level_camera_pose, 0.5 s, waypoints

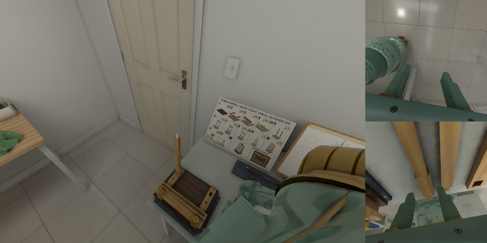R 183 714 129, -29 85 -44, 83 0 -55, 39. L -515 397 -47, 1 100 -1, -71 1 70, 54. Base. Head -35 42. Camera 765, 0 67 74, 100 0 0
R546679282471585456583500445039 L371599238501600499429501570054 B500500500 E500500

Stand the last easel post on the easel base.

R546687282472585456583500445039
